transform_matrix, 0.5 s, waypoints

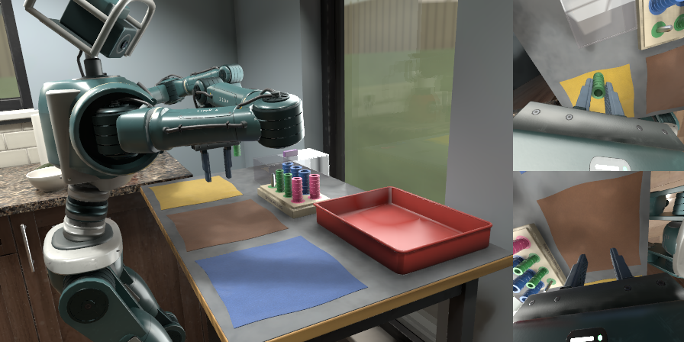R 275 -110 129, 1 0 -100, -100 1 -1, 42. L 428 160 153, 1 0 -100, -50 -87 -1, 22. Base. Camera -12 -1052 406, 37 89 -27, 91 -40 -6
right matrix: -0.013 -1.000 0.010 0.275 -1.000 0.013 -0.002 -0.110 0.001 -0.010 -1.000 0.129; gripper: 0.042
left matrix: 0.868 -0.496 0.012 0.428 -0.496 -0.868 0.002 0.160 0.010 -0.008 -1.000 0.153; gripper: 0.022
base: 0.000 0.000 0.000

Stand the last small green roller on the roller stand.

right matrix: -0.013 -1.000 0.010 0.275 -1.000 0.013 -0.001 -0.110 0.001 -0.010 -1.000 0.129
left matrix: 0.816 -0.579 0.012 0.476 -0.579 -0.816 -0.002 -0.002 0.012 -0.005 -1.000 0.137; gripper: 0.019
